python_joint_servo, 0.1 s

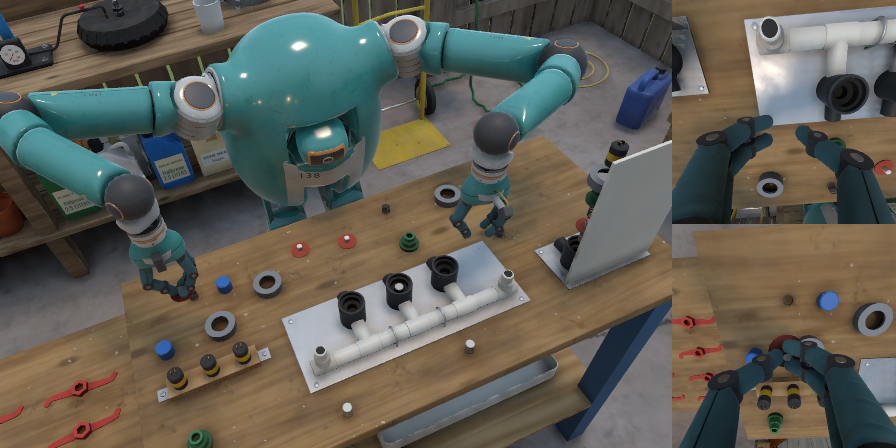R joints 79 112 -57 128 106 -80 -51, 353 -379 962, 1 0 -100, 0 100 0, 0, tips 0 -9 145, 12 7 146, -12 7 146. L joints 92 69 -59 112 -85 95 -32, 456 198 946, -1 -2 -100, -12 -99 2, 24, tips 0 21 146, 12 -20 146, -12 -20 147. Torso joints 433. Base. Camera 1012 -249 1725, -65 19 -73, 37 93 -9
right.servo_j([1.379, 1.951, -1.003, 2.238, 1.843, -1.399, -0.888])
right.gripper.move(0.000)
right.move_thumb(0.000, -0.009, 0.145)
right.move_index(0.012, 0.007, 0.146)
right.move_middle(-0.012, 0.007, 0.146)
left.servo_j([1.600, 1.200, -1.030, 1.961, -1.489, 1.655, -0.566])
left.gripper.move(0.024)
left.move_thumb(0.000, 0.021, 0.146)
left.move_index(0.012, -0.020, 0.146)
left.move_middle(-0.012, -0.020, 0.147)
torso.move(0.433)
base.move(0.000, 0.000, 0.000)

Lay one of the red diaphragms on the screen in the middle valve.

right.servo_j([1.471, 1.734, -0.975, 2.250, 1.801, -1.511, -0.656])
right.move_thumb(0.000, -0.002, 0.141)
right.move_index(0.012, 0.001, 0.144)
right.move_middle(-0.012, 0.001, 0.143)
left.servo_j([1.527, 1.376, -1.019, 2.006, -1.466, 1.600, -0.697])
